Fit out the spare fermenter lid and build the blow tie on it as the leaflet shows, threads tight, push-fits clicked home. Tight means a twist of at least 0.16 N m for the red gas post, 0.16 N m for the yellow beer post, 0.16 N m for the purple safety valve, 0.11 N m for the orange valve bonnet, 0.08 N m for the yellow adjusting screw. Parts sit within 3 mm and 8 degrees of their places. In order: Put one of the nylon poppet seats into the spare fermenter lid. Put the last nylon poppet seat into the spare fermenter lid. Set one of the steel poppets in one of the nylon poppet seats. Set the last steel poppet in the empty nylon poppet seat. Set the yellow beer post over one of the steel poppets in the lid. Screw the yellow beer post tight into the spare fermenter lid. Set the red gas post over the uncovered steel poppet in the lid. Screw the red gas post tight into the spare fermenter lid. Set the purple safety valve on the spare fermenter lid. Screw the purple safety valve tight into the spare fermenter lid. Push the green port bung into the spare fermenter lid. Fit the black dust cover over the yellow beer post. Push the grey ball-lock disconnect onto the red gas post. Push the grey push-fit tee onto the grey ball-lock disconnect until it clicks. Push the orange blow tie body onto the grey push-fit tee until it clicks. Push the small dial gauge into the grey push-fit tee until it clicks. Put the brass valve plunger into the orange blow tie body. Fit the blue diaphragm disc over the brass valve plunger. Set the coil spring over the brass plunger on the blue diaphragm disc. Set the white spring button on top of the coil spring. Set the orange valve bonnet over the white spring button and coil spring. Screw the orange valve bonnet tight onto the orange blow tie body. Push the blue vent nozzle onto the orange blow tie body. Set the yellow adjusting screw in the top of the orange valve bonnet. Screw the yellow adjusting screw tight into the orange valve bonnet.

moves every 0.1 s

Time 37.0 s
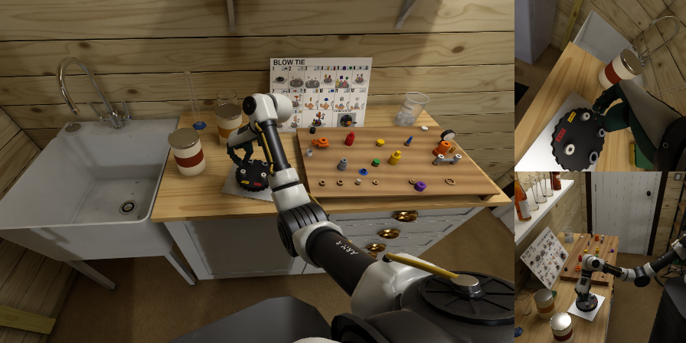C548 R489633381502600500401502516003t515536624i524553625m506555625r490543556l478542551e527610307 E479548

hold
hold
hold
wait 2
R502504495
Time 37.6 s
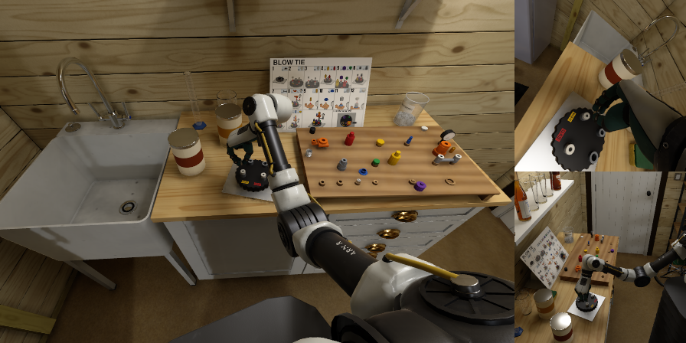C548 R489633381502600500401502516003t515536624i524553625m506555625r490543556l478542551e527610307 E479548

R504509492501500500500
R503511494
R501508497
R499505499
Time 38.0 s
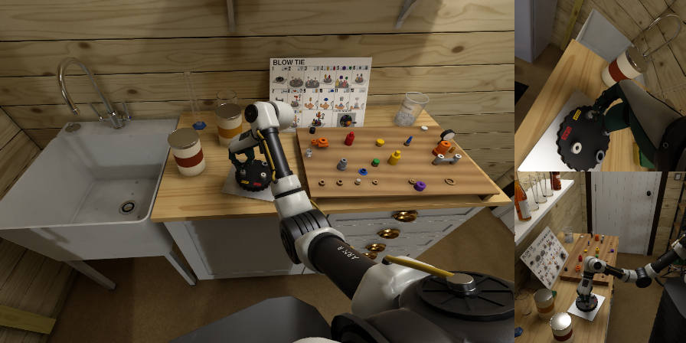C548 R490638380501600501401501516003t515536624i524553625m506555625r490543556l478542551e528613305 E479548

R499502499
R499500499
R499501499
R500501499
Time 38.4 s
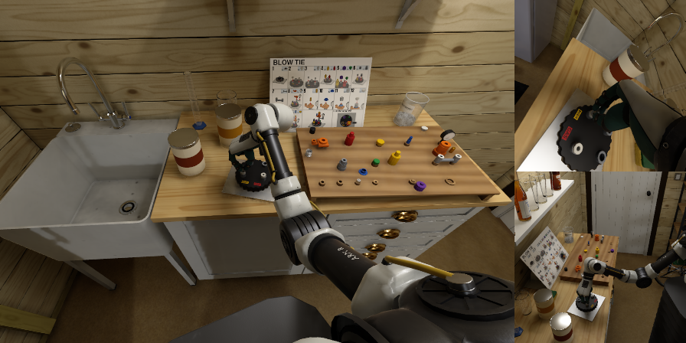C548 R490639380502600501401501516003t515536624i524553625m506555625r490543556l478542551e528613304 E479548

R500501498
hold
R499499499
hold
